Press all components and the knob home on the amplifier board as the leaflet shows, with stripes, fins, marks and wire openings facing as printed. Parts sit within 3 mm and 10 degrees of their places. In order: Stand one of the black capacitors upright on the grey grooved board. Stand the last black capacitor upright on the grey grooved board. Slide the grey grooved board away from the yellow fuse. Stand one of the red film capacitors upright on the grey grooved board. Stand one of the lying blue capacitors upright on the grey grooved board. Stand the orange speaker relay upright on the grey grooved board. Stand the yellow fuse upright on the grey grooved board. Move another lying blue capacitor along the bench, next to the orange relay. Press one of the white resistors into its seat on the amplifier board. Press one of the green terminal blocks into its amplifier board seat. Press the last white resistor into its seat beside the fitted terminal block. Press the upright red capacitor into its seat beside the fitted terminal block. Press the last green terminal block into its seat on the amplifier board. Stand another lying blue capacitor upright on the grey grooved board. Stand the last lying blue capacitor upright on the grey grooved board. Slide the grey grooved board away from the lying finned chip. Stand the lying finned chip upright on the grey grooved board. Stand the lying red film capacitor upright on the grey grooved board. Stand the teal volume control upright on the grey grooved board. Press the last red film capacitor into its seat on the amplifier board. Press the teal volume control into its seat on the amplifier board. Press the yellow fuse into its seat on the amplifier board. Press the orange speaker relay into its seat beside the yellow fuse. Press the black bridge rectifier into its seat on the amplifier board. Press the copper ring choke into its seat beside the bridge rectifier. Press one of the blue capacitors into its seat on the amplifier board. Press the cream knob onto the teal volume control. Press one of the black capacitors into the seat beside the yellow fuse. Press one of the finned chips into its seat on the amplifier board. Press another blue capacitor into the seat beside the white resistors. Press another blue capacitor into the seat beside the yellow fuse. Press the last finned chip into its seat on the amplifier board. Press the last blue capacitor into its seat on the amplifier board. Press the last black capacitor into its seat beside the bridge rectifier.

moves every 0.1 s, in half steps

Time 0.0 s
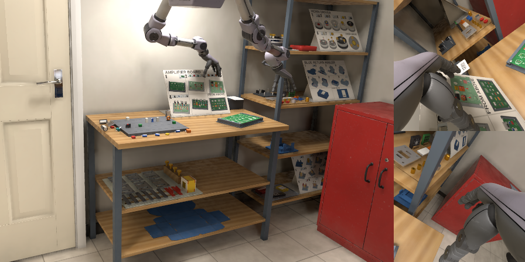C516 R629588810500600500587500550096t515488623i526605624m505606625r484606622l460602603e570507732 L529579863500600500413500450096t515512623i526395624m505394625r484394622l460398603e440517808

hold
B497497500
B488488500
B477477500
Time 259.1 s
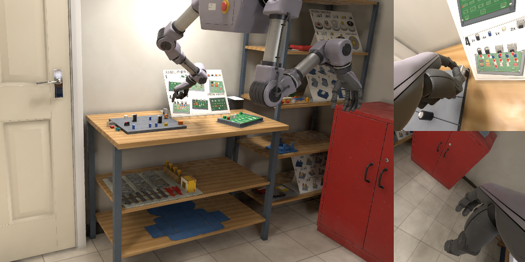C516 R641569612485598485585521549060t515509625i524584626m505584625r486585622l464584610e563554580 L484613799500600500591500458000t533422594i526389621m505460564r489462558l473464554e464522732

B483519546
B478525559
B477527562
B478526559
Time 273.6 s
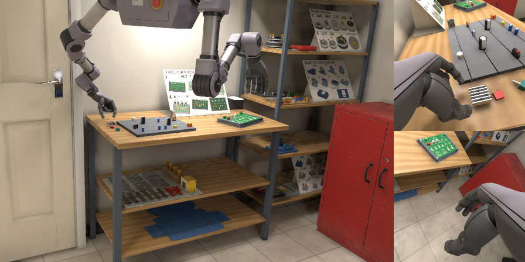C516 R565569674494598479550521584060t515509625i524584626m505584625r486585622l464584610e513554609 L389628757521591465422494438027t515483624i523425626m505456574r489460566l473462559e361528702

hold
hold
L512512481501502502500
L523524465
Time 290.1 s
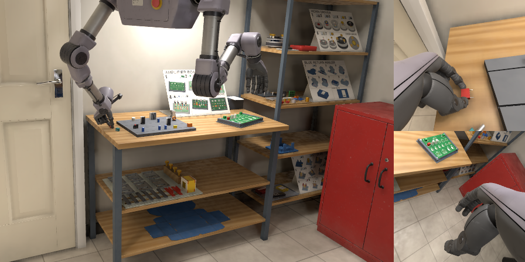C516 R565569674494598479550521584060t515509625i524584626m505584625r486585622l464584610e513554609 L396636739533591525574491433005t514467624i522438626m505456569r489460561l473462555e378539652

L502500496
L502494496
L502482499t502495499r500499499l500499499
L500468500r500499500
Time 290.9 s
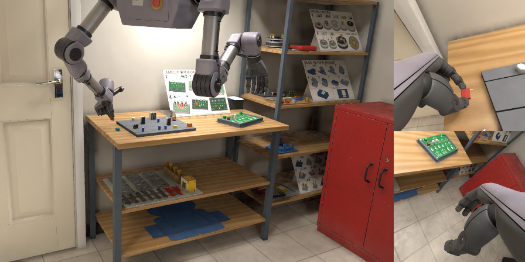C516 R565569674494598479550521584060t515509625i524584626m505584625r486585622l464584610e513554609 L396624741526594524567500426005t515468624i522439626m505456568r488459560l473461554e373535649

L509470532515550549500
L516476535518556557500
L519476533518560566500
L522478529519560568500t501493498i499507498
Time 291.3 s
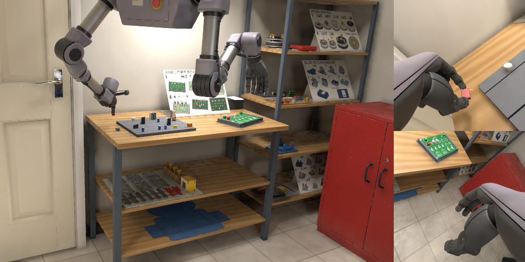C516 R565569674494598479550521584060t515509625i524584626m505584625r486585622l464584610e513554609 L397619747501596528534526410005t515468624i522439626m505456568r488459560l473462555e373536651

L525478527519560568500m500500499r500500499l500499499
L526482524518558569500
L529484522519556570500
L532486518520554569500
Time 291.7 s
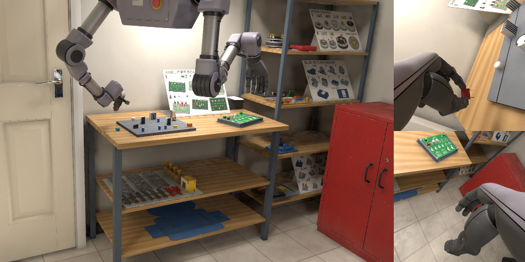C516 R565569674494598479550521584060t515509625i524584626m505584625r486585622l464584610e513554609 L401614753469583546477540411005t515468624i522439626m505456567r488459559l473461554e374537655

L530490512519552568500
L527498507516544558500
L522510506513536548500
L517524506510526536500
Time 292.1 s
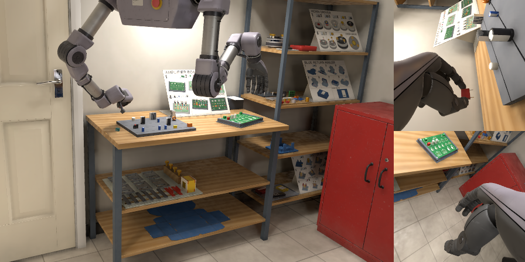C516 R565569674494598479550521584060t515509625i524584626m505584625r486585622l464584610e513554609 L407612757455555570430526434005t515468624i522439626m505456567r488459559l472461554e374539658

L511532503507518524500
L507532500t501494499i499506498
L502522499t501495499
L500510500m500500501
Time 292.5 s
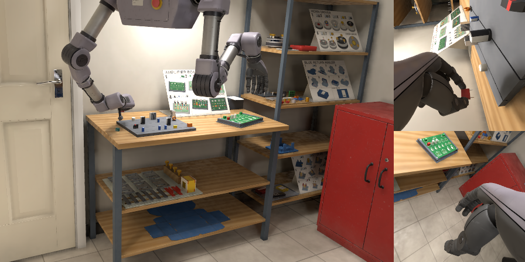C516 R565569674494598479550521584060t515509625i524584626m505584625r486585622l464584610e513554609 L409617757455548575422520440005t514468624i522439626m505456567r488459559l472461554e377541661

Lr500500501l500501501
hold
hold
L496520500503496493500
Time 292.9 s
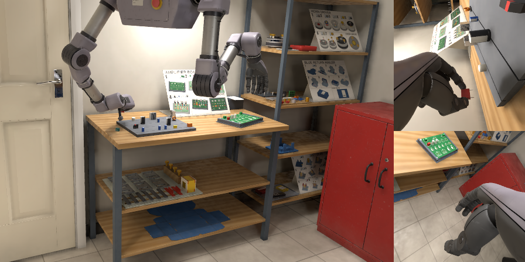C516 R565569674494598479550521584060t515509625i524584626m505584625r486585622l464584610e513554609 L409618757455548575423521440005t514468624i522439626m505456568r488459560l473462555e377541661

L495540499507492489500
L499544498507494491500
L502538499502498496500
L500530500
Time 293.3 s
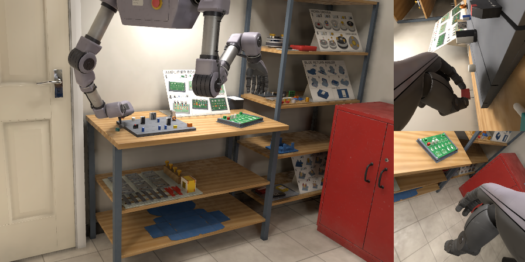C516 R565569674494598479550521584060t515509625i524584626m505584625r486585622l464584610e513554609 L408627757455548575426527439005t514468624i522439626m505456568r488459560l473462555e382545664

L500520500
L499514498
L500508500
L500504500
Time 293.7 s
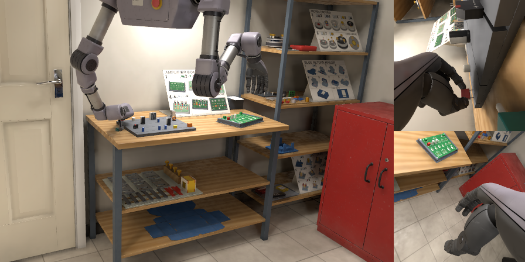C516 R565569674494598479550521584060t515509625i524584626m505584625r486585622l464584610e513554609 L408629757455548575426527439005t514468624i522439626m505456568r488459560l473462555e384546666

L500504500
L500504500
hold
L500502500
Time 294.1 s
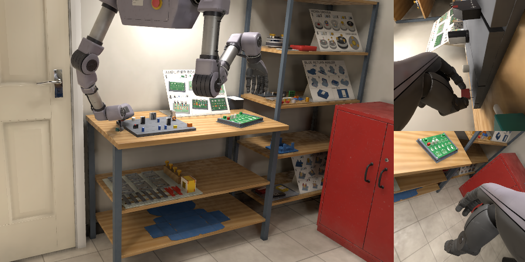C516 R565569674494598479550521584060t515509625i524584626m505584625r486585622l464584610e513554609 L408630757455548575426527439005t514468624i522439626m505456568r488459560l473462555e385547667

hold
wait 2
L500502500
L500504500
L500504500t502494499i499505499
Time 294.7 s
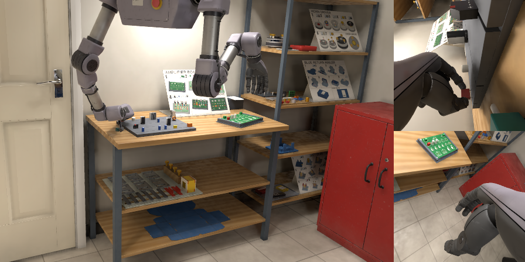C516 R565569674494598479550521584060t515509625i524584626m505584625r486585622l464584610e513554609 L408630757455548575426527438005t514468624i522439626m505456568r488459560l473462555e385547667

L500502500
hold
hold
hold
L500502500
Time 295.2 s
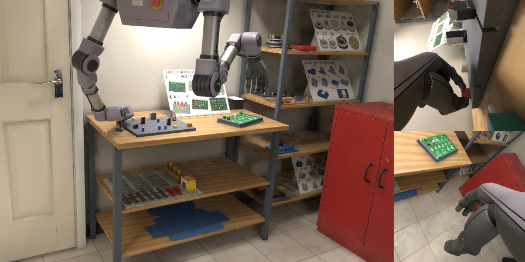C516 R565569674494598479550521584060t515509625i524584626m505584625r486585622l464584610e513554609 L408631757455548575426527438005t515468625i522438626m505456568r488459560l473462555e385547667

hold
L500504500
hold
Lt501495499i500505499
